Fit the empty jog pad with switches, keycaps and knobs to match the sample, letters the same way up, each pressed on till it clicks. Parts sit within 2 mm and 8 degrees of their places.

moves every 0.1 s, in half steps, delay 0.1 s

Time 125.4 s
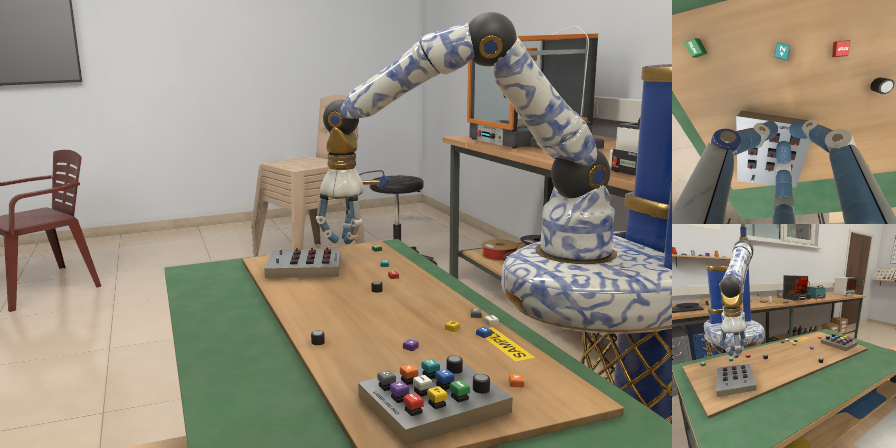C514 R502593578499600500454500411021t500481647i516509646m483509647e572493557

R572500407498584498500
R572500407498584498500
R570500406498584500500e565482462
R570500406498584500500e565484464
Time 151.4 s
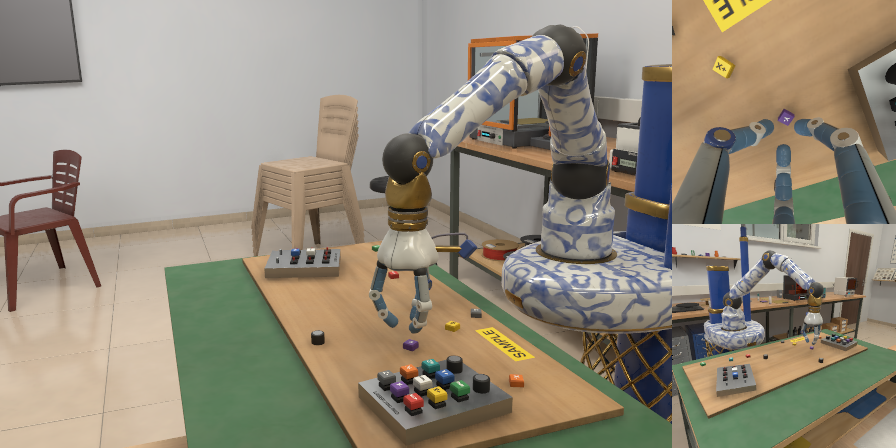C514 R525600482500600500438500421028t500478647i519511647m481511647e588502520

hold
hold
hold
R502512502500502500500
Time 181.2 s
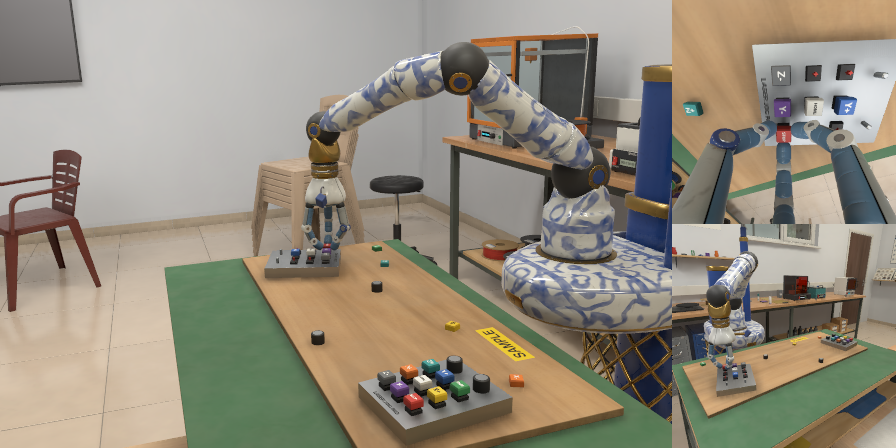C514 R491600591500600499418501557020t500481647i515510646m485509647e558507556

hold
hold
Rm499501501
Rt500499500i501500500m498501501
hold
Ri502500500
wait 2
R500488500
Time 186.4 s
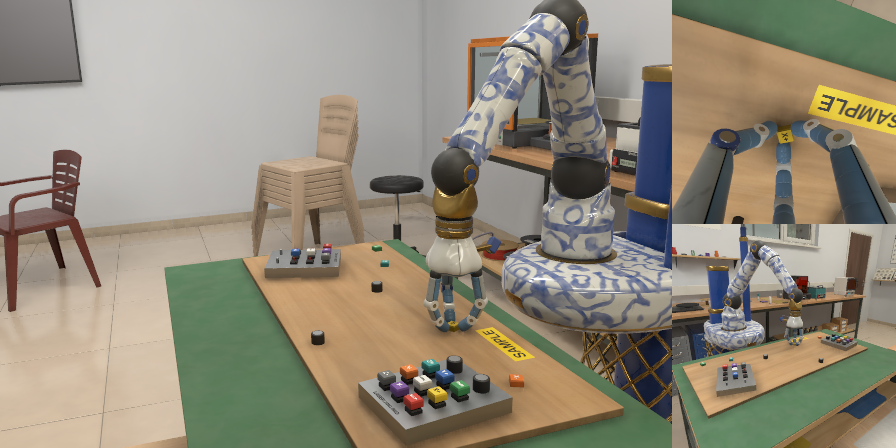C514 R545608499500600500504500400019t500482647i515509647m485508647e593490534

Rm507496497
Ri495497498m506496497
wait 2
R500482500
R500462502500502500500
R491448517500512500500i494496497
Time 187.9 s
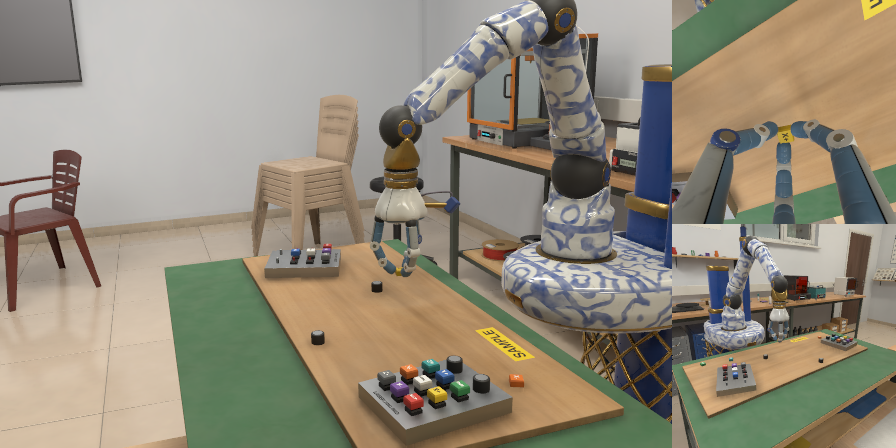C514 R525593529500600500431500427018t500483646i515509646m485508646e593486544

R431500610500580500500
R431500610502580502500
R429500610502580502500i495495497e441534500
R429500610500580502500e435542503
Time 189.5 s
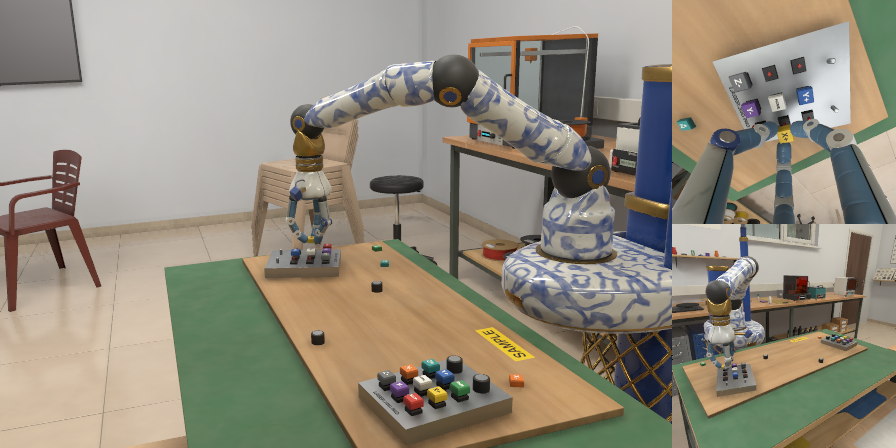C514 R483596592500600500432500573018t500483646i515508646m486508646e553512556

hold
Rm505495497
hold
hold
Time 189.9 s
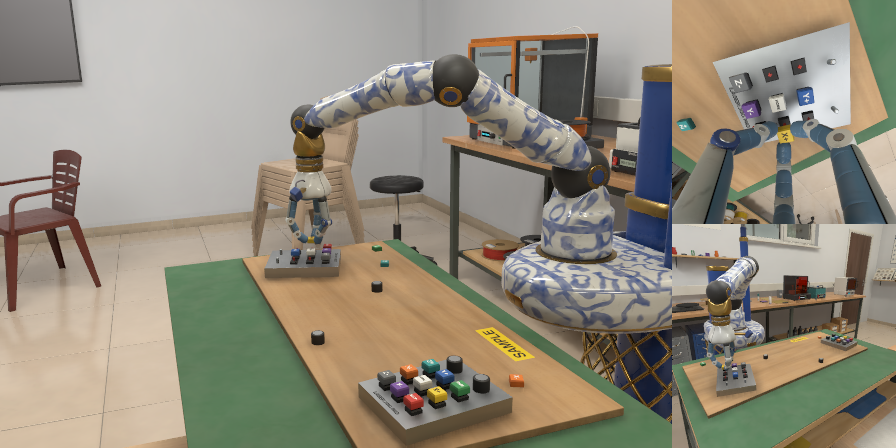C514 R483596592500600500432500573018t500483646i515508646m485508646e554512556

R500506500498500498500
R500514500496502497500
R500516500
R502514500
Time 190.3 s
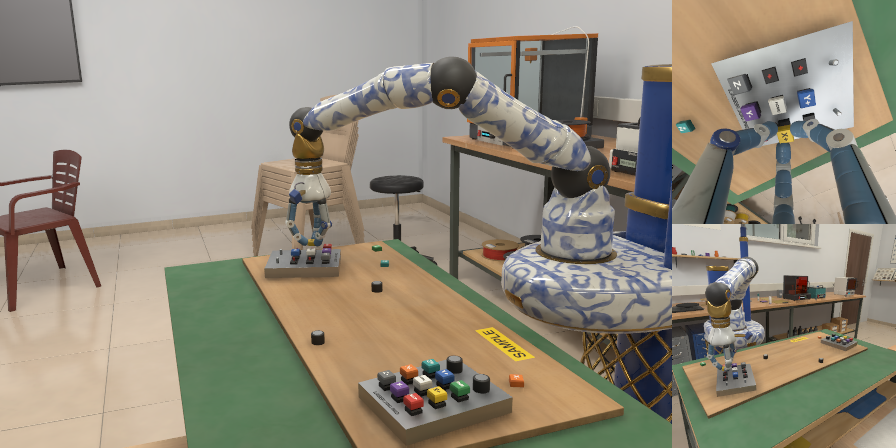C514 R483598591501600499432501574018t500483647i515508646m485508646e553513557

R502512500498500498500
R500510500496500497500
hold
R500502500
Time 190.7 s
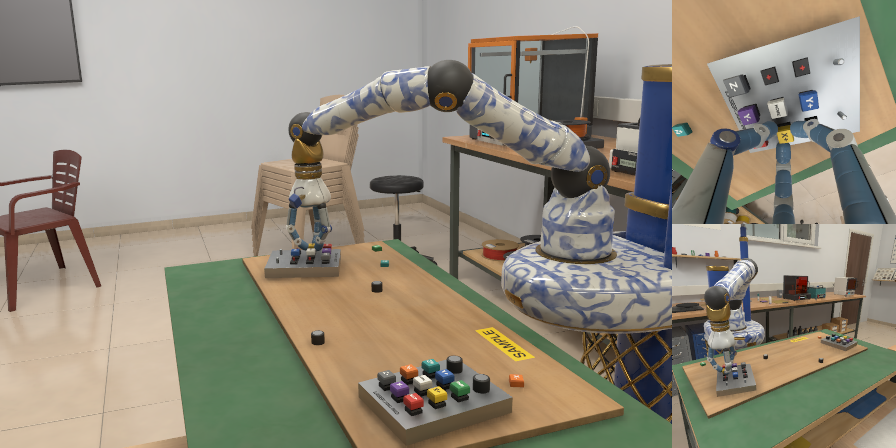C514 R483600592502600497433503574018t500483647i515508646m485508646e552515558

hold
hold
R498506500493500493500t500507497i493495497m507495497
R498512502488500488500t500509496i490494495m509494495
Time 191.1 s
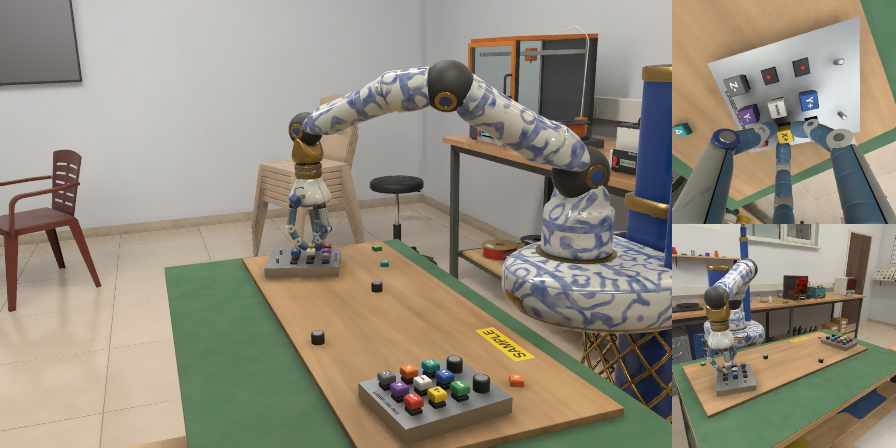C514 R483600591503600497433504574018t500483647i515508646m485508646e552515558

R500516502490500488500i490493495m510493495
R500518500493500495500m509494495
R500516500496500497500
R500512498500500500500
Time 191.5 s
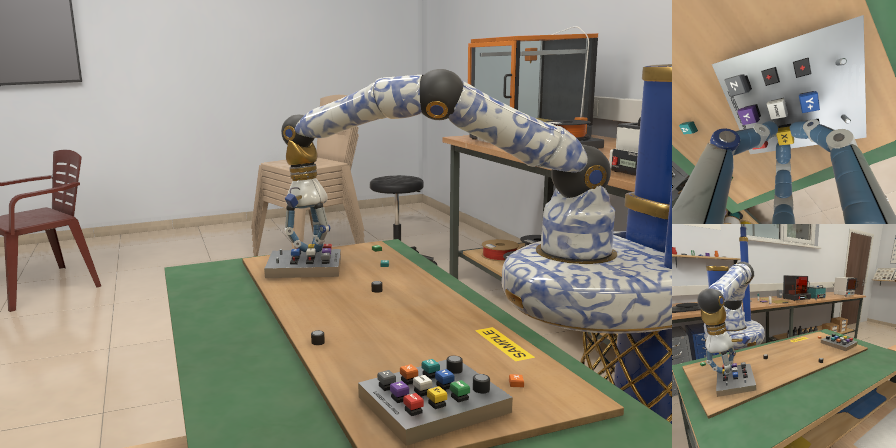C514 R483601592509599490433513573017t500483646i514508645m486507645e548519563

R500504498505500505500
R503496496511500508500
R503494496511500508500
R502494498507500505500
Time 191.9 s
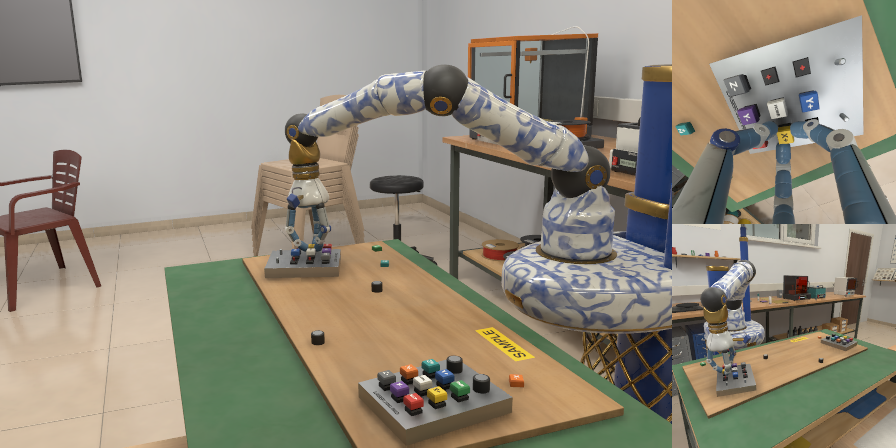C514 R483600592505600495433507574017t500483646i515509646m486507646e550517560

R500494498t500509496i491491495
R500496498502500502500
hold
R500496500
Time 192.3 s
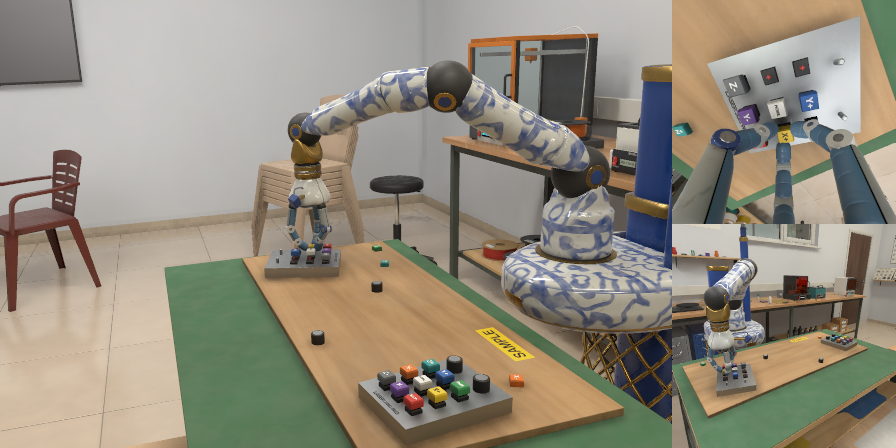C514 R483600592503600497433504574017t500484646i515509646m486508646e551515558

Re497504493
hold
hold
hold
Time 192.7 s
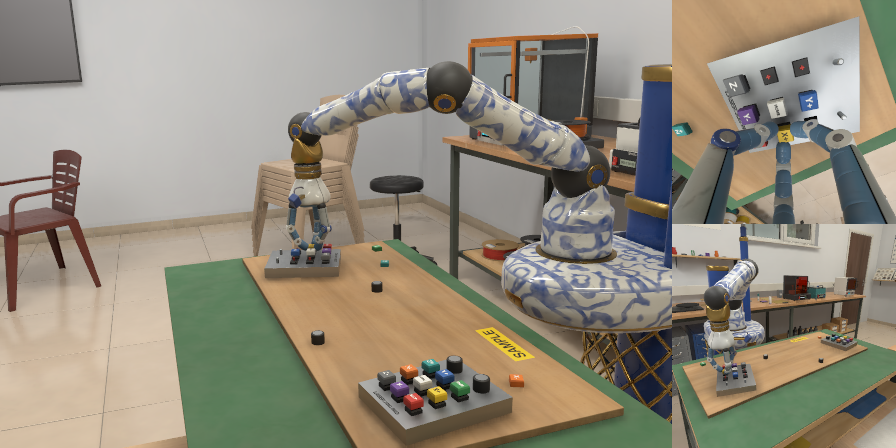C514 R483600592503600497433504574017t500484646i515508646m486507646e551515557

Rt500505498i495496497m504497498
Rt500501500i499500500m500500501
Rt500499500i501500500m499500500
Rt500498500i502501500m499501500
Rt500498499m499501499
hold
Ri501500500
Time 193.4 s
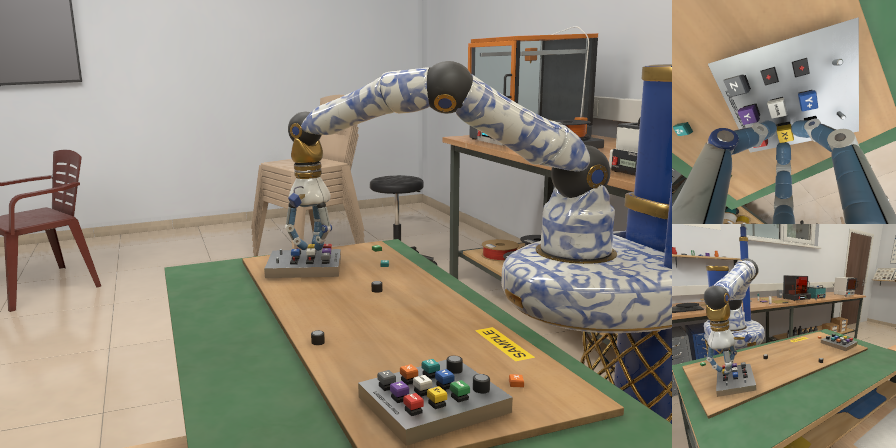C514 R483600591502600497433504574021t500481646i516510647m484509646e551515557

Rt500499500i501500500
Rm499501500
Rm499501501
hold
Rm499501501
hold
R500494500
R500482500
R506474501500494500500t500498501i502501500m498501500
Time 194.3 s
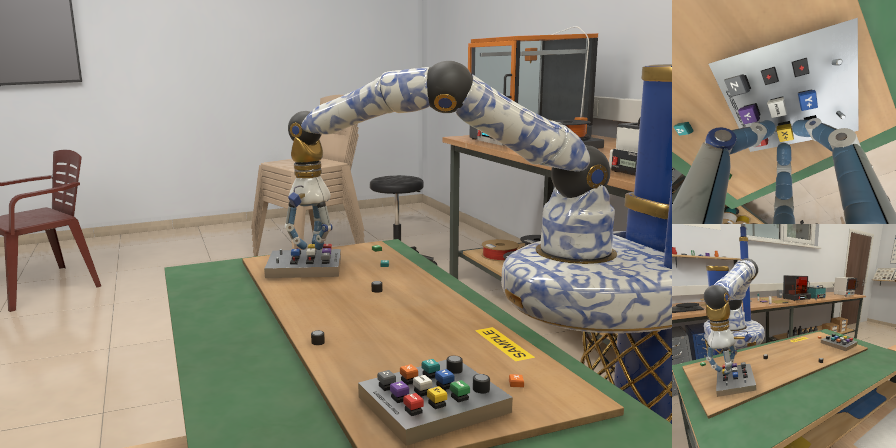C514 R483599592502600497433504574024t500480646i517510647m483510647e551515557

R513472506500482500500
R520478512500468500500t500498500
R530490517500454500500
R539498523500442502500
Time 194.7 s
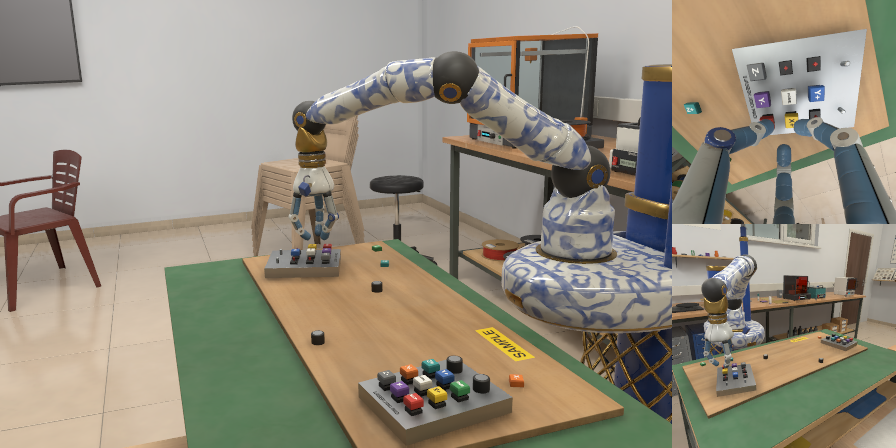C514 R486594593502600498421503561028t500478647i519511647m481511647e554511558

R544500526500430502500
R548498528500424502500
R548498528500422500500
R550500529502422500500
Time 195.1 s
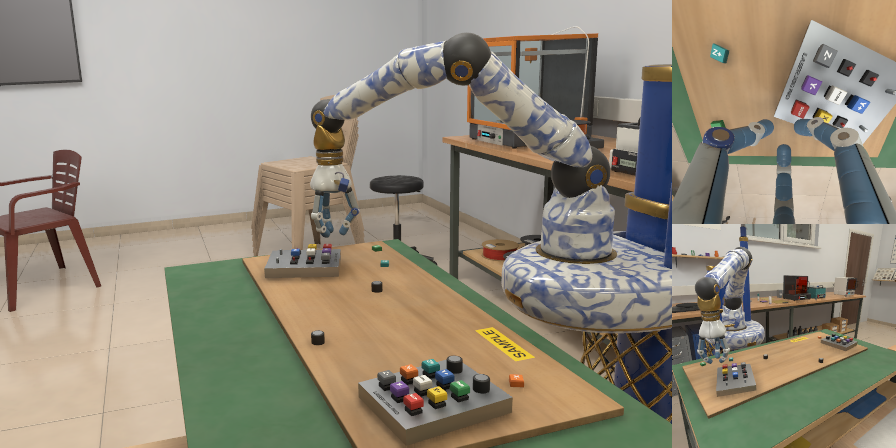C514 R496594599501600498401501513028t500478646i519511647m481511647e560503562

R550500529502422500500e531470519
R550500527500422500500e533472522
R550500529500422500500e534472526
R550500529502422500500e534472526
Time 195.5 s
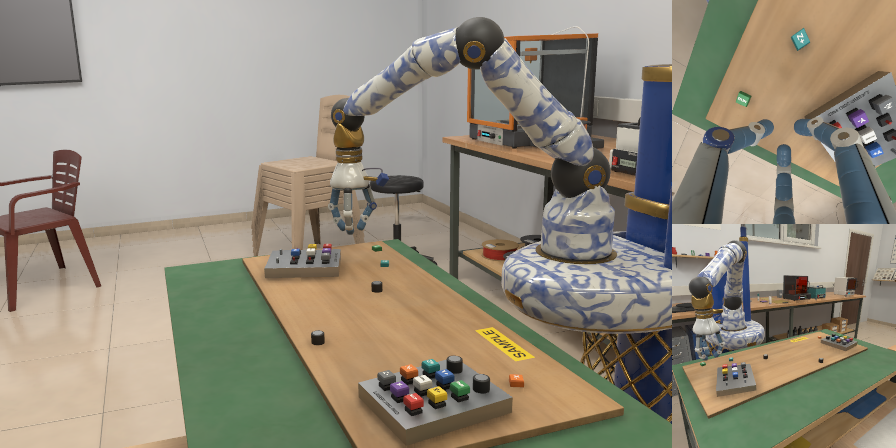C514 R507594605501600499410500456028t500478646i519511647m481511647e567496567

R550502527502422500500e532474526
R544510526502428500500e526482525
R539524523502438500500
R530530517500452498500
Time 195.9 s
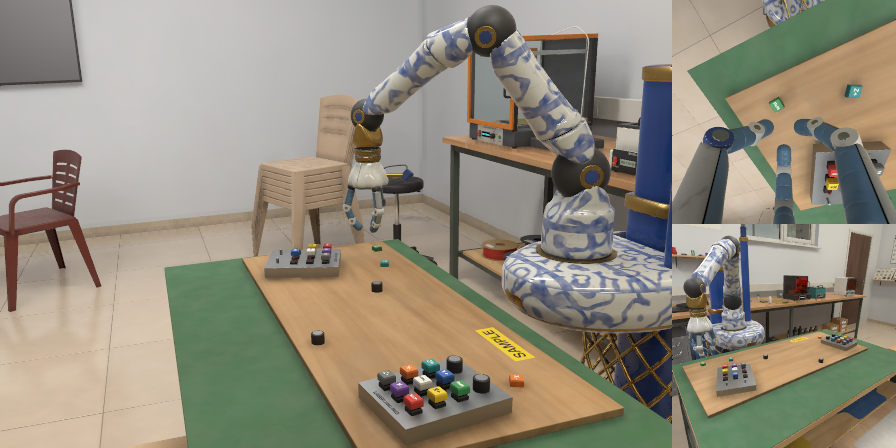C514 R516596611500600500446500416028t500478646i519511647m481511647e574490573

R520528512500466498500
R513518506500480500500
R506508503
hold
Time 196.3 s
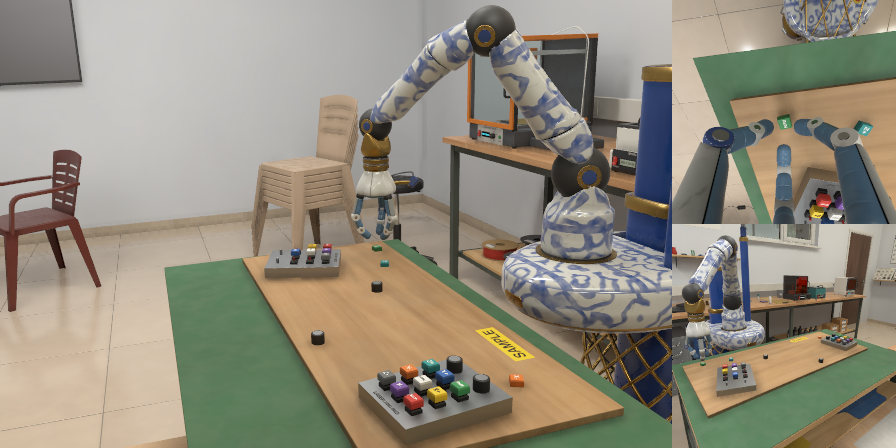C514 R520601613500600499466500406028t500478646i519511647m481511647e575490576

hold
hold
hold
R498512500
R498526498
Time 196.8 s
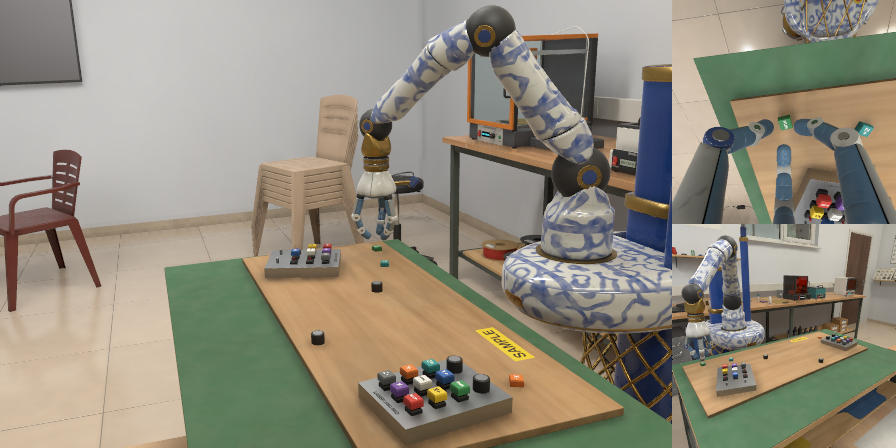C514 R520601613500600500466500406028t500478646i519511647m481511647e575490577

R498532500
R500528500
R500522500
R500514500
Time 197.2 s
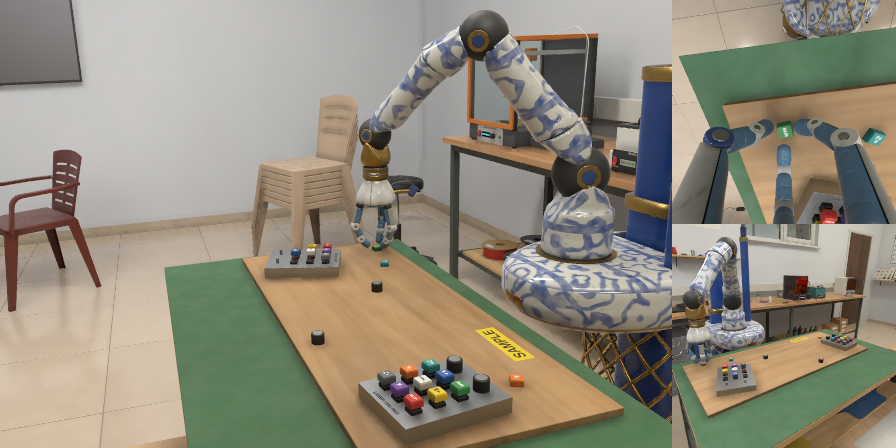C514 R520607613500600500466500406028t500478646i519511647m481511647e572492577

R500506500
hold
Rt500502500i498499500m503499500
Rt500504500i496498500m504498500
Rt500504500
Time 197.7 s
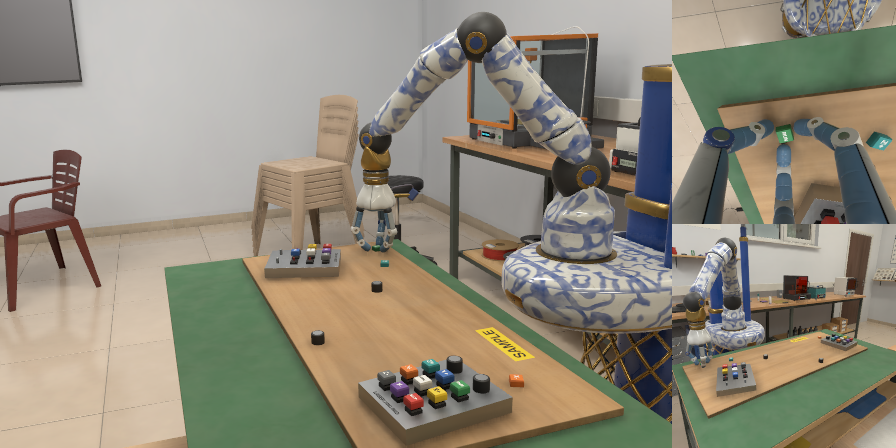C514 R520608613500600499466499406027t500479646i519510646m481511647e571493578

Rt500504500i496498500m504497500
Rt500504500i496498500m504497500
Rt500504500i496498500m504497500
Rt500502499i497499498m503498498
Rt500505497i493496496m507496496
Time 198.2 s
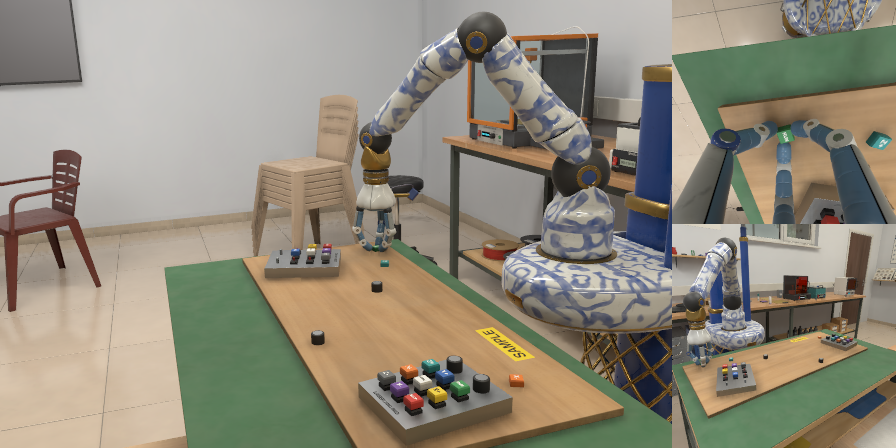C514 R520608613500600499466499406019t500483647i516509647m485509647e571493578

hold
hold
hold
R502482500
R500462500500502500500
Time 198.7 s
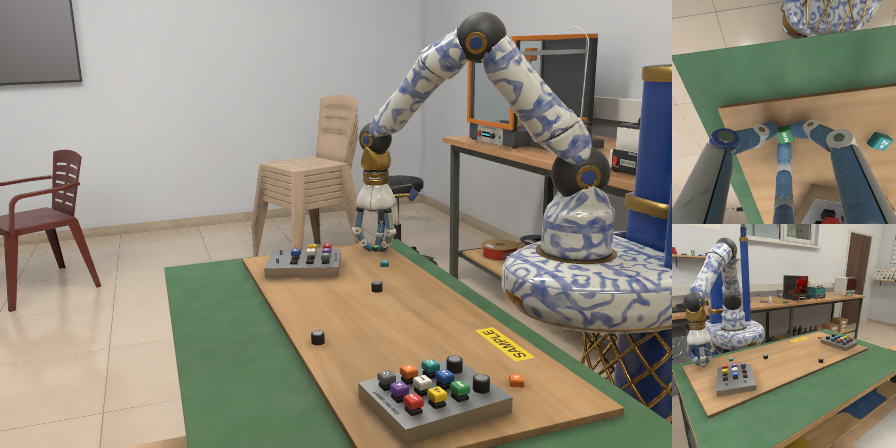C514 R520608613500600500466500406018t500483646i515508646m485509646e571493578

R490448496500512500500
R481446491500524500500
R468454485500540500500
R461466481500554500500
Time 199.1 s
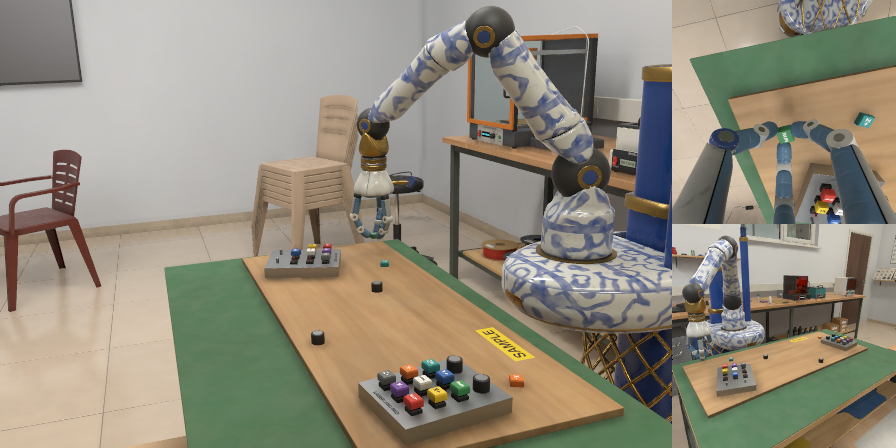C514 R518599612500600500458500409018t500483646i515508646m485509646e575490576

R449482477500564500500e470520471
R441492474500572500500e459530467
R440500474498578500500
R440500474498578502500
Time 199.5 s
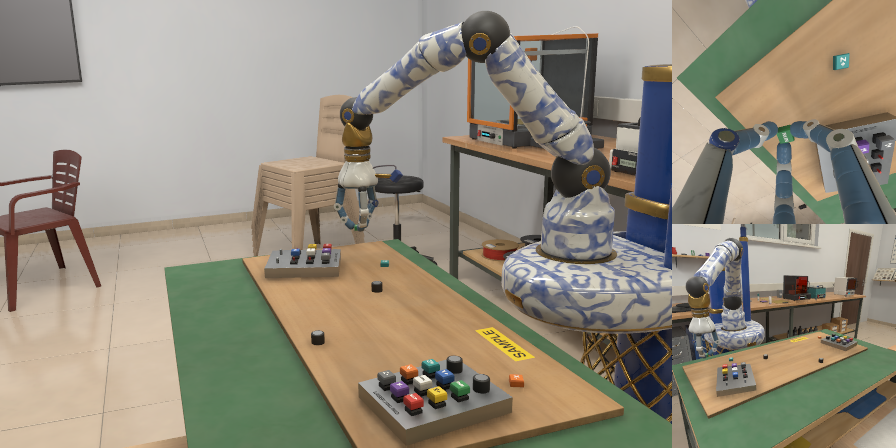C514 R508594607500600500422500438018t500483646i515508646m485509646e570494570

R440500474500578502500
R440500472500578502500
R440500472500578502500
R441500474500578502500
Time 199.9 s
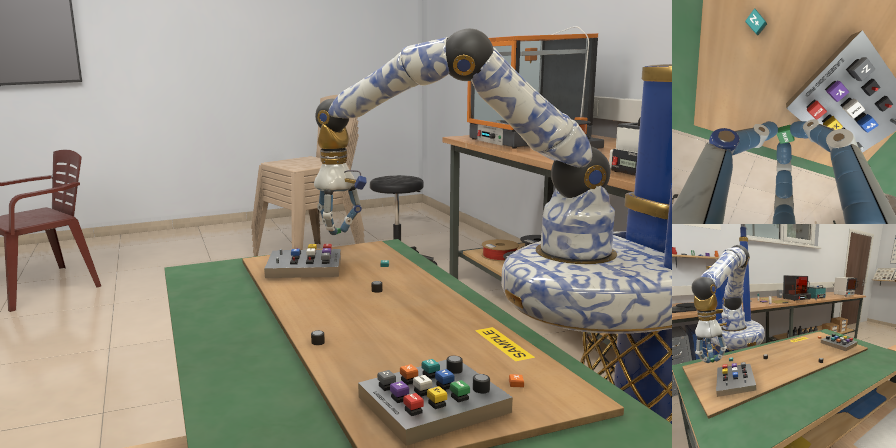C514 R495594601500600500400500492018t500483646i515508646m485509646e561502564

R440500472500578502500
R441500474500576502500i495496497
R449502477500566502500e468546487
R459502481500556502500
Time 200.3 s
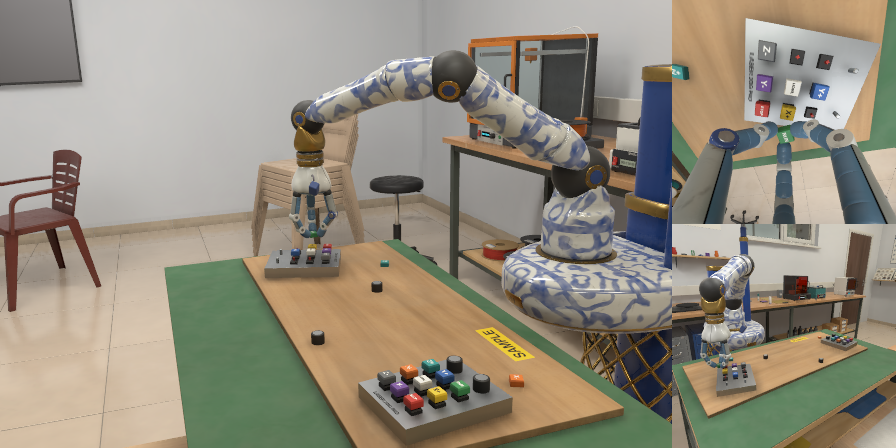C514 R482594595501600500412501547018t500483646i515508646m485509646e553512561

R470506485500540502500
R479508492500526502500
R488508496500514502500
hold
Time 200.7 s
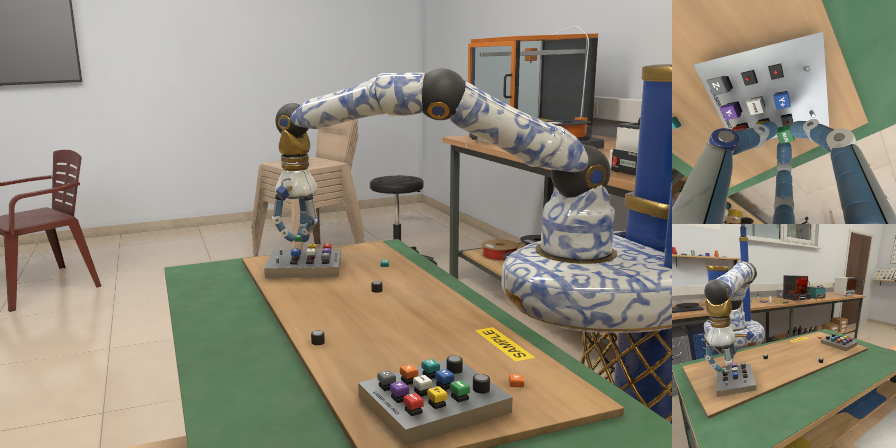C514 R475595592501600500431500572018t500483646i515508646m486509646e548519560

R502502500
hold
R500500500
hold
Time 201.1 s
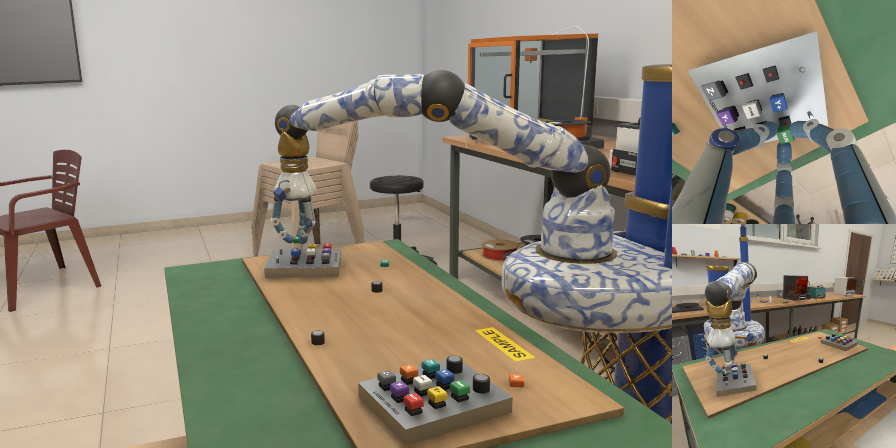C514 R475596592500600500433500574018t500483646i515508646m486509646e548519560

Ri495497498m505495497
hold
hold
R500506500498506498500
R500514500499512496500
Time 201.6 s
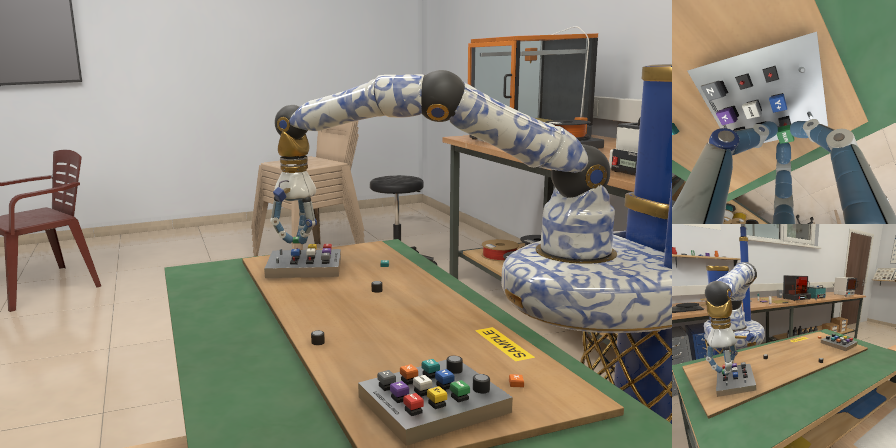C514 R475596592500600500433500574018t500483646i515508646m485508646e548519560

R500516500
R500514502498504498500
R500512502
R500510502496500497500
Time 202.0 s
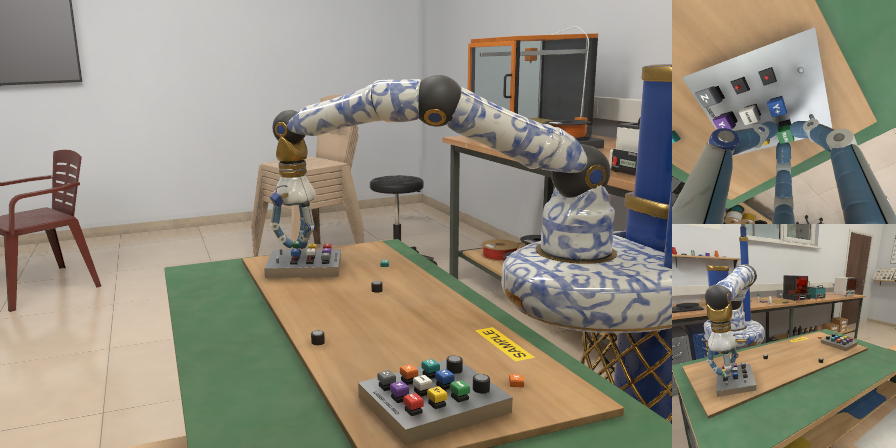C514 R475599592502600499437502578018t500483646i515508646m485508646e547522560

R500506500
R500502500
hold
hold
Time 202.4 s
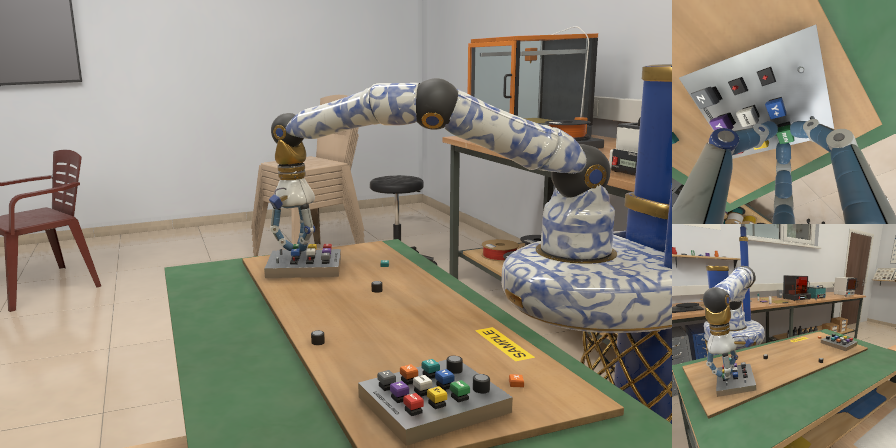C514 R475600592503600498437504578018t500483646i515508646m485508646e546523562

R500506500493500493500t500508497i492494496m509495496
R498512502486500488500t500509496i491493495m510494495
R497516504488500490500
R500516502495500495500
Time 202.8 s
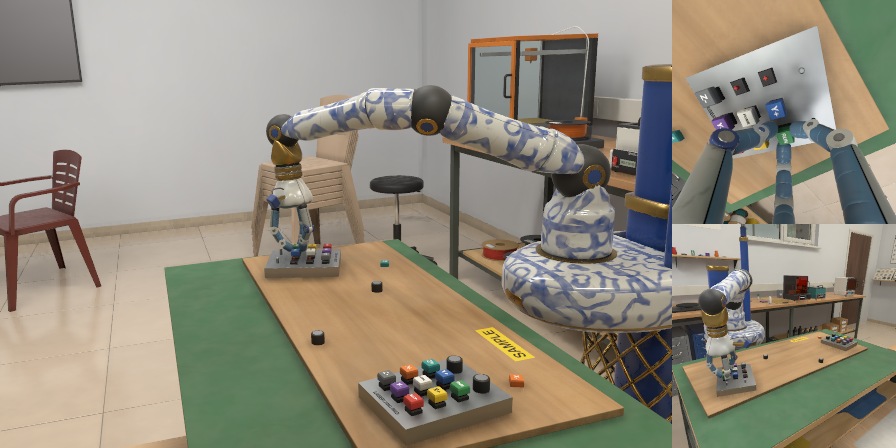C514 R475601592509599492437512577017t500483646i515508645m486508645e544526566

hold
Rm508495496
R502504498506500503500
R503496496511500508500
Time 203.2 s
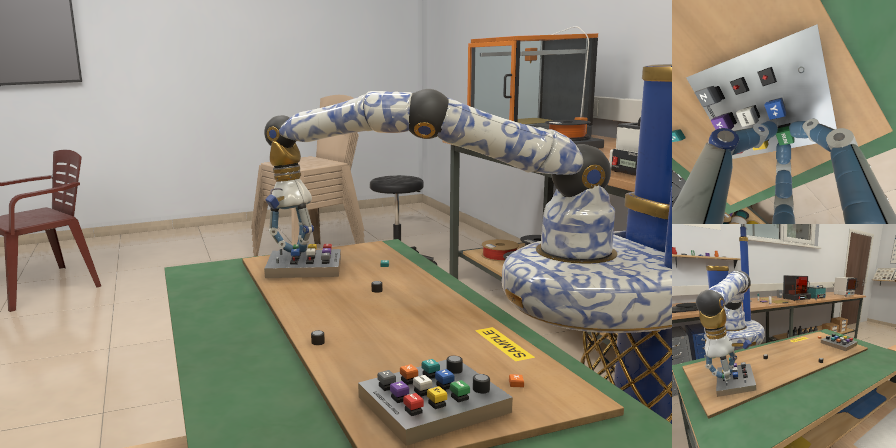C514 R475601592509599491438513577017t500482646i515507645m487507645e543528568

R503494496511500510500
R502492498507500507500
hold
hold
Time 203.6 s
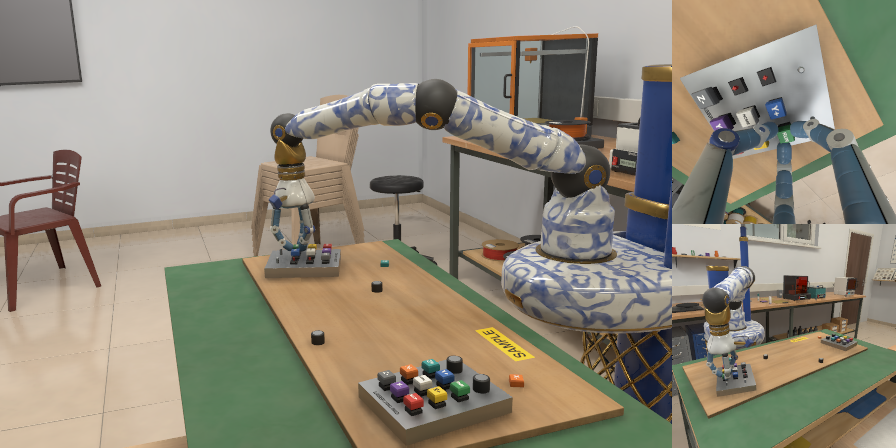C514 R475600592504600497437505578017t500483646i515508646m486508646e546523562

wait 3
Rt500504498i495496498m504497498
Rt500499500i499500500m499500500
Ri501500500
Rt500498500i501501500m498501500
Ri502501499
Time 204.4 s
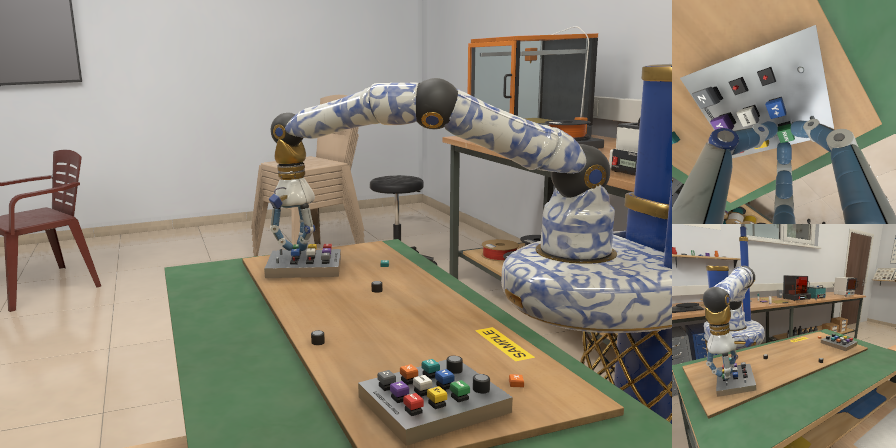C514 R475600592504600498437504578019t500482646i516509647m485509646e546523562

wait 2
Rt500499500i501500500m499501500
Rt500498501i501500501m498501501
Ri501501501
hold
R500494500
R500482500m499500500
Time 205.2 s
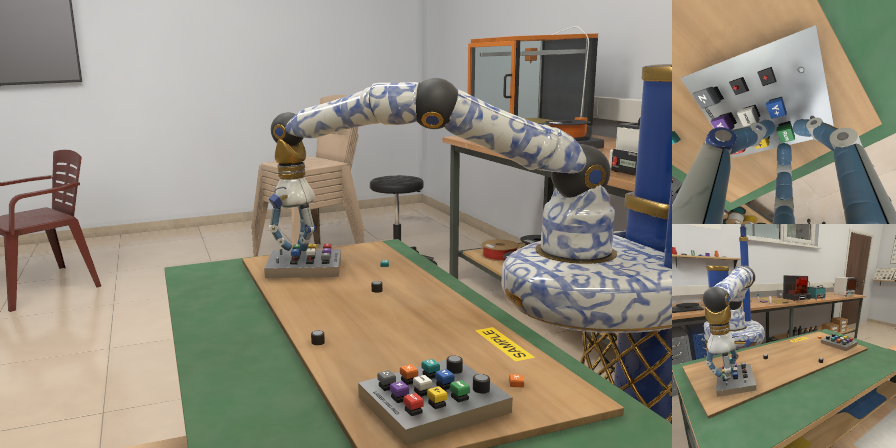C514 R475600592504600498437504578025t500479647i518510646m483510647e546523562

R505470493500492500500t500499500m498501500
R512466480500482500500
R520474463500466500500i501500500
R531488448498450500500
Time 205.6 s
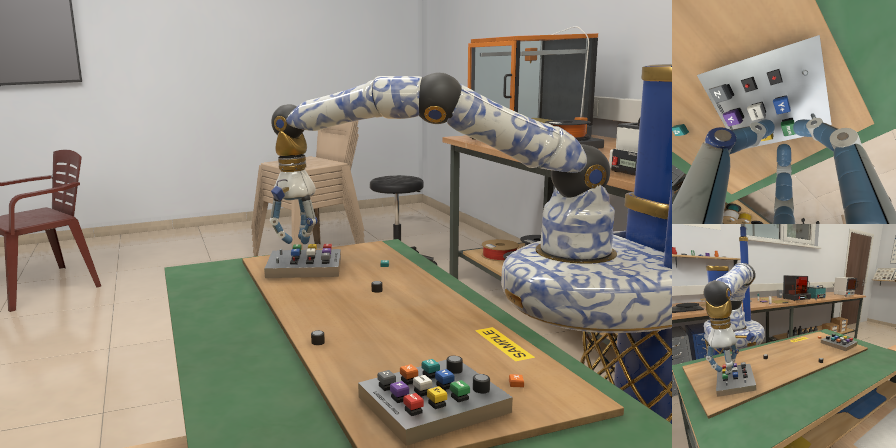C514 R476594590504600498432504574027t500479647i518511646m481511647e548519561

R539496434498436502500e540456454
R546498420498426502500
R549498413500420502500
R549500411498418502500
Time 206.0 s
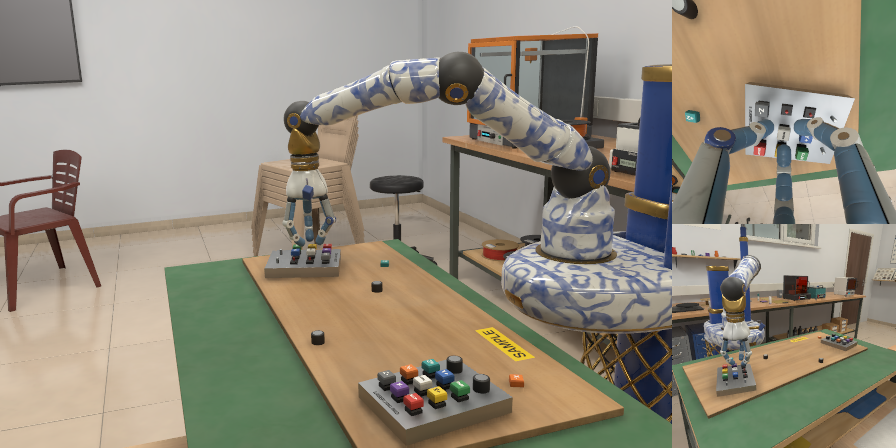C514 R484593576503600498407504536028t500478647i519511646m481511647e557510552

R551500411498418500500
R551500411498416500500
R549498411500416500500
R549498413500418500500
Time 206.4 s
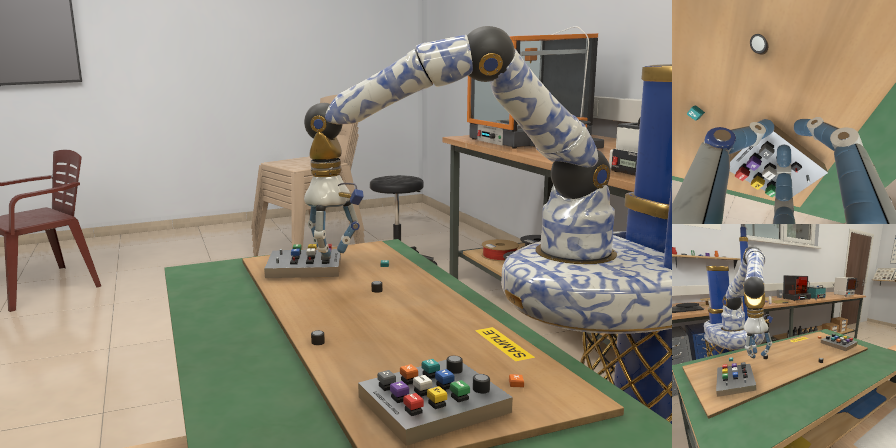C514 R495593558502600498403502476028t500478647i519511646m481511647e568500547

R549500413498418500500e541474485
R551500411498418500500e539478486
R551500411498418502500e536480490
R549498413498418502500
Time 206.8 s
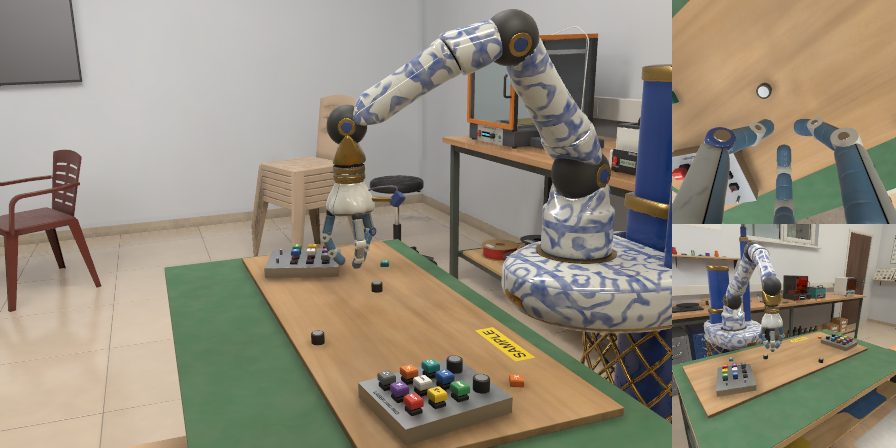C514 R507593539502600499436501424028t500478647i519511646m481511647e577493544

R551498411500418500500
R551500411500418500500
R551500411498418500500
R549500413498418500500
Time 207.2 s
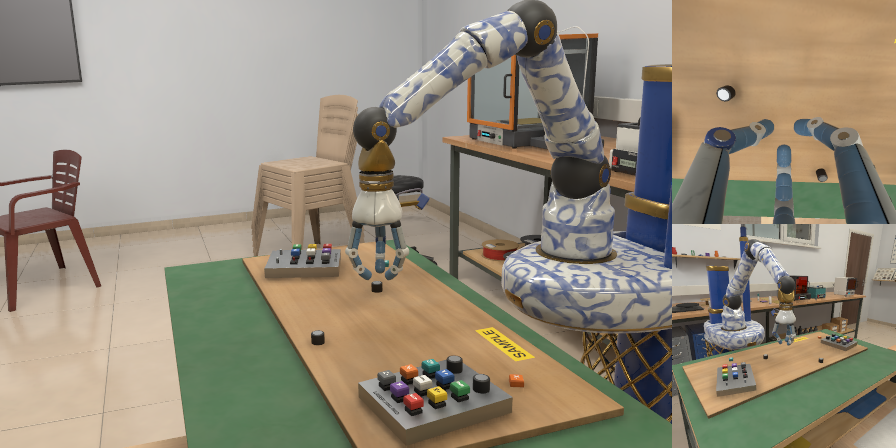C514 R518593520502600499492499400028t500478647i519511646m481511647e584490542

R549500411500418502500
R552500409500416502500
R551498411498416502500
R551498413498418500500
